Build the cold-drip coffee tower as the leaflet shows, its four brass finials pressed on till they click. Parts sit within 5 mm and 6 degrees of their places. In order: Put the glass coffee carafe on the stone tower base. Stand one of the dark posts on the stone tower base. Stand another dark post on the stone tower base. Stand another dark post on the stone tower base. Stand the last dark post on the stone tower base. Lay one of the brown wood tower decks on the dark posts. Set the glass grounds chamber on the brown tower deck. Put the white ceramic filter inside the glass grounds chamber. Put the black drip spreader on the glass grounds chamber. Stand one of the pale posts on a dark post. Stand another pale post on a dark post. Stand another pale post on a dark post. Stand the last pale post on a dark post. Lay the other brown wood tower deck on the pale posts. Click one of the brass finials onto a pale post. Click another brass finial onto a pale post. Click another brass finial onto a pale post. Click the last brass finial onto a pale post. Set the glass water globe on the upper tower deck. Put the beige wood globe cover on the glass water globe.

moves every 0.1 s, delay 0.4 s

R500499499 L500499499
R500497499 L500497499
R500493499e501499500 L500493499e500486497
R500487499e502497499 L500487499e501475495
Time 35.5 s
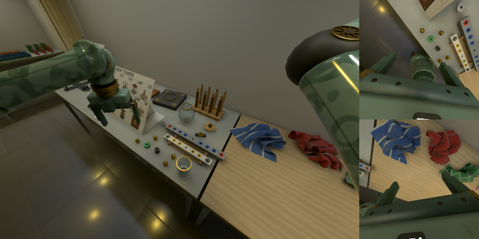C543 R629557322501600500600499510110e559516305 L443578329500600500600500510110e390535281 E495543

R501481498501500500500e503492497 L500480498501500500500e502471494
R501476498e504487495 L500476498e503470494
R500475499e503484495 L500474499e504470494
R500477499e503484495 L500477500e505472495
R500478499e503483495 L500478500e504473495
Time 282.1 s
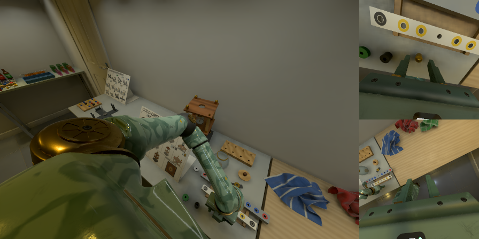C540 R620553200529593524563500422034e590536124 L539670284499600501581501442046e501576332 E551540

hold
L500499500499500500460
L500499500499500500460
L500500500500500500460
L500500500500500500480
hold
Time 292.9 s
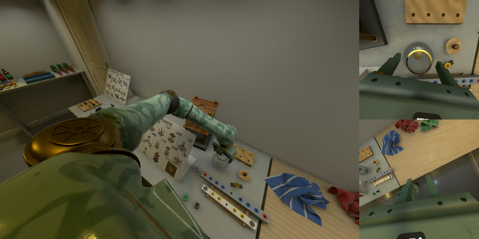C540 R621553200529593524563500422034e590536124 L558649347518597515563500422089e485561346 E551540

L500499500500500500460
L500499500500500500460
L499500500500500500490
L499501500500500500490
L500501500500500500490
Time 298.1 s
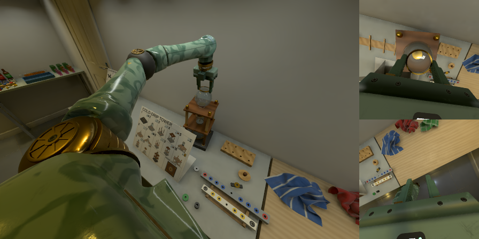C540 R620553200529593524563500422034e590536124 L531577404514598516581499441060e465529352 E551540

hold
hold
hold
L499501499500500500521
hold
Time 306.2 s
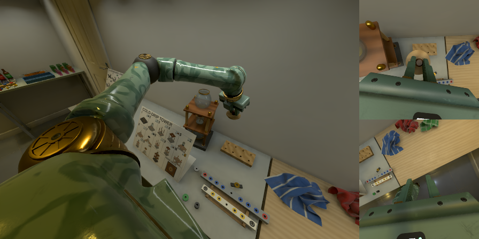C540 R621553200529593524563500422034e590536124 L561585368539587531562500422018e469533352 E551540

L471471537501492500500
L471472536501493500500
L473474534500493500500
L476479530500493500500
L481492523501495501500
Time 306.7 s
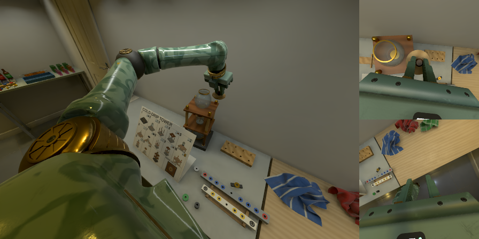C540 R621553200529593524563500422034e590536124 L545569388535587536573499432018e457529352 E551540

L487506515501497501500
L493515508
L498516503e497503500
L500510500
L500503499
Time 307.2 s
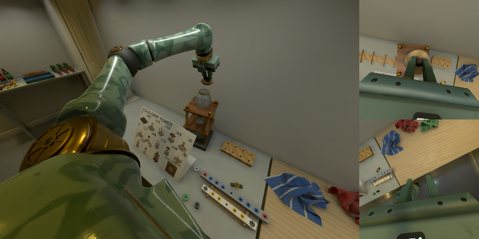C540 R621553200529593524563500422034e590536124 L532560403530587540580500440018e452527351 E551540

hold
hold
L500507500
L500514500
L500516500
L500514499
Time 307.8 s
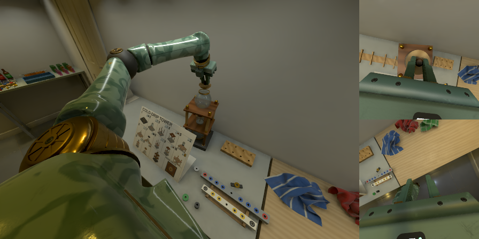C540 R621553200529593524563500422034e590536124 L531566405529587540581500441018e451529352 E551540

L500511499
L500509499
hold
L499501500
hold
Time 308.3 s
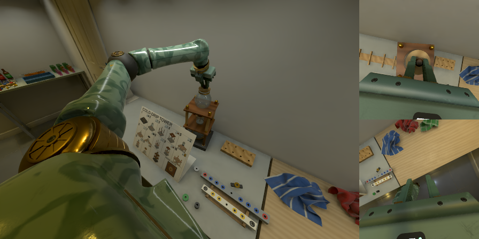C540 R621553200529593524563500422034e590536124 L531572405529587540581501441018e450531352 E551540

hold
L500500500500500500522
hold
L500500500
hold
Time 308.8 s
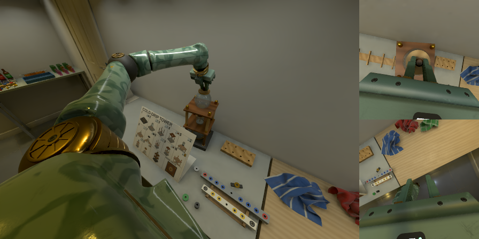C540 R621553200529593524563500422034e590536124 L531574405529587540581500441018e450532352 E551540

L500498500
L500491500
L499483499
L497476496
L494473492
L488479483
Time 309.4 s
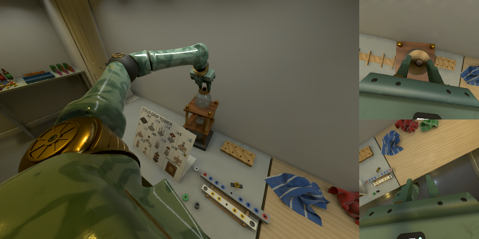C540 R621553200529593524563500422034e590536124 L531574405529587540581500441040e450532352 E551540

L483487474500500500540
L477492466500499500540
L474494461499500500535
L475496462499500500500
L478497466
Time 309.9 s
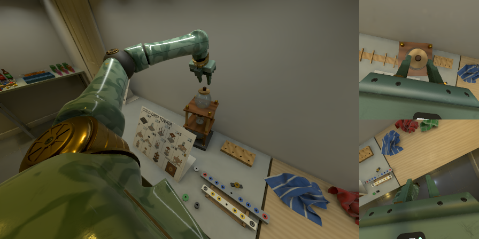C540 R620553200529593524563500422034e590536124 L528563401530587541581500441040e447529351 E551540

L483498474
L489498483
L494499492
L498500497
hold
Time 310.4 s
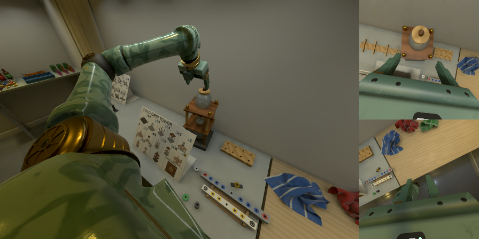C540 R621553200529593524563500422034e591536124 L516560382530586541581500441090e432531347 E551540

hold
hold
hold
hold
hold
